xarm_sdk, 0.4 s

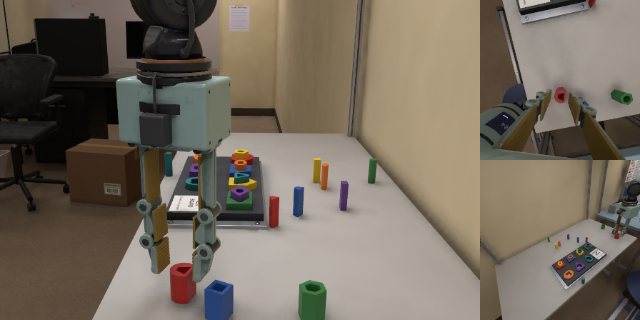R 489 -51 64, 0 0 -100, 62 -79 0, 49. Base. Camera 246 -591 378, 51 81 -29, 85 -53 1
arm.set_servo_cartesian([488.9, -51.5, 63.5, 180.0, 0.0, 38.1])
arm.set_gripper_position(235)
base.move(0.0, 0.0, 0.0)

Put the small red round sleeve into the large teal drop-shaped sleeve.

arm.set_servo_cartesian([489.3, -51.9, 56.8, 180.0, 0.0, 38.1])
arm.set_gripper_position(95)
